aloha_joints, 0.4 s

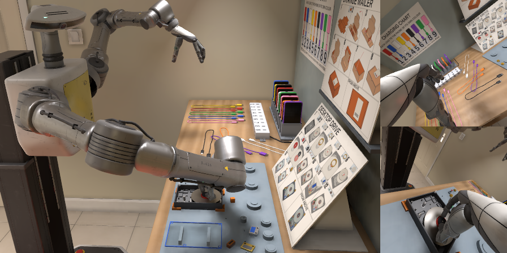R joints 78 60 -98 84 -37 63 79, 556 -171 36, -3 5 -100, -44 90 6, 7, tips 17 34 122, 21 67 124, 7 49 68, -11 46 61. L joints 61 119 -36 137 100 -65 47, 451 418 336, 0 0 -100, -100 0 0, 104, tips 9 10 133, 25 -112 135, 6 -113 135, -11 -113 131. Torso joints 643. Base. Camera 604 -1133 662, -9 92 -38, 100 9 -2
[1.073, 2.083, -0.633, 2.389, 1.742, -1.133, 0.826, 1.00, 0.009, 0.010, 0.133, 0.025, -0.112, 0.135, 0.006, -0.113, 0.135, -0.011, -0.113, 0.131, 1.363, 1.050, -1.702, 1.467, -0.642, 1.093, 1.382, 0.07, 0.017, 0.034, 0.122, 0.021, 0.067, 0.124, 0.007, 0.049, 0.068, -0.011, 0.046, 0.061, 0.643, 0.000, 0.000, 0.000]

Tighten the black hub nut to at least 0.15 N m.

[1.075, 2.080, -0.625, 2.383, 1.748, -1.142, 0.824, 1.00, 0.009, 0.010, 0.133, 0.025, -0.112, 0.135, 0.006, -0.113, 0.135, -0.011, -0.113, 0.131, 1.380, 1.100, -1.742, 1.545, -0.616, 0.950, 1.488, 0.00, 0.020, 0.058, 0.113, 0.022, 0.046, 0.112, 0.007, 0.049, 0.068, -0.011, 0.046, 0.060, 0.640, 0.000, 0.000, -0.001]
